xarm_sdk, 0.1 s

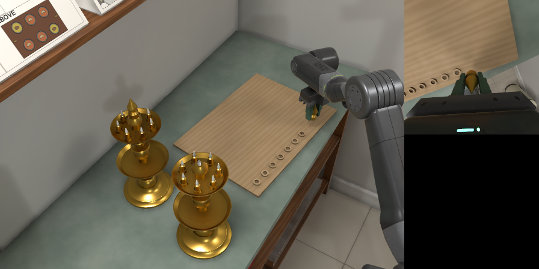R 396 -595 875, 1 0 -100, -62 -78 0, 28. Base. Camera 346 550 1912, 26 -65 -72, -94 -34 -4
arm.set_servo_cartesian([395.7, -594.6, 875.1, 180.0, -0.4, -38.5])
arm.set_gripper_position(214)
base.move(0.0, 0.0, 0.0)

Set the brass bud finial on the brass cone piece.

arm.set_servo_cartesian([407.1, -566.6, 897.8, 180.2, -0.1, -33.2])
arm.set_gripper_position(0)
base.move(0.0, -0.1, 0.0)
